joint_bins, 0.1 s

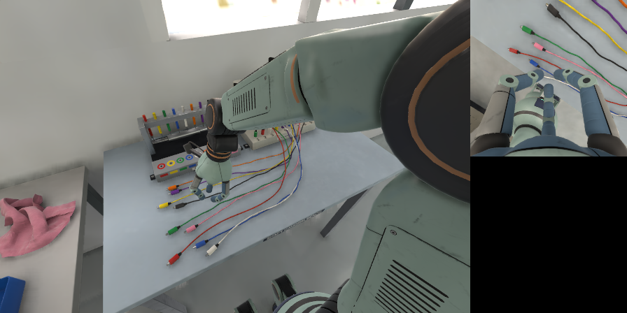R joints -9 0 120 18 51 84, 349 122 159, -2 27 -96, 6 -96 -27, 20, tips 0 -18 147, 16 9 146, -16 9 147. Torso joints 233. Base. Camera 47 177 631, 62 -29 -73, -42 -91 0

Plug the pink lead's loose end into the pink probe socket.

125 132 130 129 122 128 37 128 128 128 128 128 128 128 128 128 128 128 128 128
